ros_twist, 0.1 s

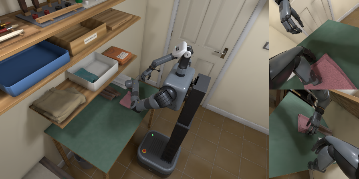R 429 -364 95, 1 0 -100, 58 81 0, 36, tips 17 20 124, 26 73 124, 6 73 124, -15 73 121. L 469 -147 31, 0 12 -99, 2 99 12, 61, tips 17 -8 124, 27 -85 125, 6 -86 124, -16 -86 121. Base. Camera -58 998 1365, 29 -64 -71, -88 -47 7

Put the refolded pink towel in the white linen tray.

right_twist: {linear: {x: 0.000, y: 0.000, z: 0.000}, angular: {x: 0.00, y: 0.00, z: 0.00}}
right_gripper: {position: 0.037}
right_thumb: {thumb_x: 0.000, thumb_y: 0.000, thumb_z: 0.000}
right_index: {index_x: 0.000, index_y: 0.000, index_z: 0.000}
right_middle: {middle_x: 0.000, middle_y: 0.000, middle_z: 0.000}
right_ring: {ring_x: 0.000, ring_y: 0.000, ring_z: 0.000}
left_twist: {linear: {x: -0.007, y: 0.025, z: -0.021}, angular: {x: 0.00, y: 0.00, z: 0.00}}
left_gripper: {position: 0.061}
left_thumb: {thumb_x: 0.000, thumb_y: 0.000, thumb_z: 0.000}
left_index: {index_x: 0.000, index_y: 0.000, index_z: 0.000}
left_middle: {middle_x: 0.000, middle_y: 0.000, middle_z: 0.000}
left_ring: {ring_x: 0.000, ring_y: 0.000, ring_z: 0.000}
cmd_vel: {linear: {x: 0.000, y: 0.000}, angular: {z: 0.00}}
